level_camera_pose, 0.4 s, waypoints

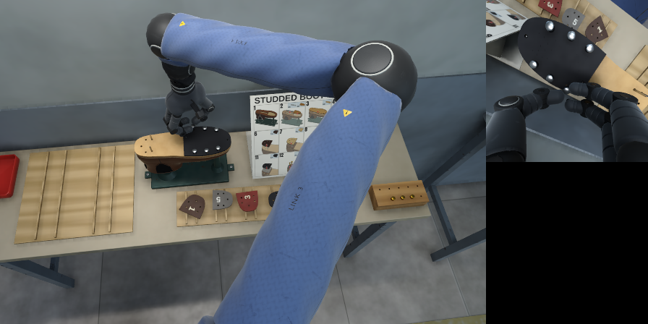R -135 898 585, 0 100 0, -85 0 -53, 3, tips 0 -15 159, 15 12 160, -15 7 159. Base. Camera 1898, 2 89 46, 100 -2 0
R466725396500600500415500447003t500500500i500500500m500500500 B500500500

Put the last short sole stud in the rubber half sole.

R466728396500600500415500447000t500502499i500495498m500501501
